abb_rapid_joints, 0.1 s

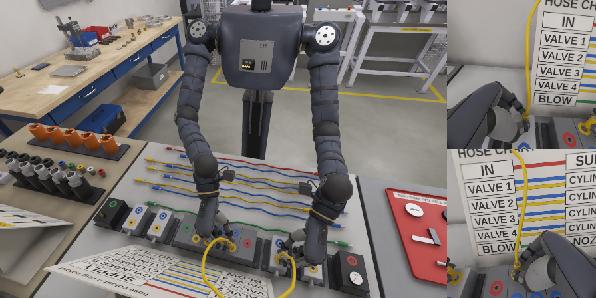R joints 45 4 -39 67 18 -54 71, 710 24 81, 17 61 -77, 94 -34 -6, 1, tips 15 36 124, 16 57 125, 7 45 63, -10 43 56, -22 42 51. L joints 36 12 -9 73 32 -61 36, 710 170 81, 15 -62 -77, -95 -31 6, 0, tips 14 -36 124, 17 -58 125, 7 -45 63, -10 -43 56, -22 -42 51. Torso joints 765. Base. Camera 940 94 674, -69 -20 -70, -24 97 -4
T_ROB_R: MoveAbsJ [45.2,4.0,-39.2,66.9,18.1,-53.6,71.5], vmax, fine, tool0;
T_ROB_R: g_MoveTo 0.6;
T_ROB_R: Set_thumb [15.0,35.5,123.7];
T_ROB_R: Set_index [15.9,57.3,124.9];
T_ROB_R: Set_middle [6.5,45.1,62.6];
T_ROB_R: Set_ring [-10.3,42.9,55.5];
T_ROB_R: Set_little [-21.9,41.7,51.0];
T_ROB_L: MoveAbsJ [36.1,11.9,-9.1,72.7,31.6,-60.6,36.4], vmax, fine, tool0;
T_ROB_L: g_MoveTo 0.4;
T_ROB_L: Set_thumb [14.4,-36.4,123.8];
T_ROB_L: Set_index [16.9,-58.4,125.1];
T_ROB_L: Set_middle [6.5,-45.0,62.6];
T_ROB_L: Set_ring [-10.1,-43.3,55.7];
T_ROB_L: Set_little [-22.0,-42.1,50.9];
Set_torso [764.7];
Set_base [0.0,0.0,0.0];

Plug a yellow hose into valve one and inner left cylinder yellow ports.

T_ROB_R: MoveAbsJ [45.2,3.9,-39.3,66.5,18.1,-53.5,71.4], vmax, fine, tool0;
T_ROB_R: g_MoveTo 0.0;
T_ROB_R: Set_thumb [17.0,58.5,114.7];
T_ROB_R: Set_index [20.8,34.4,114.0];
T_ROB_R: Set_middle [6.5,44.9,63.1];
T_ROB_R: Set_ring [-10.7,43.4,55.9];
T_ROB_R: Set_little [-21.2,41.3,51.7];
T_ROB_L: MoveAbsJ [36.2,11.8,-9.1,72.4,31.5,-60.5,36.3], vmax, fine, tool0;
T_ROB_L: g_MoveTo 0.0;
T_ROB_L: Set_thumb [16.4,-58.7,114.3];
T_ROB_L: Set_index [20.2,-35.0,114.6];
T_ROB_L: Set_middle [6.5,-45.1,62.6];
T_ROB_L: Set_ring [-10.2,-43.6,55.5];
T_ROB_L: Set_little [-21.7,-42.1,51.1];
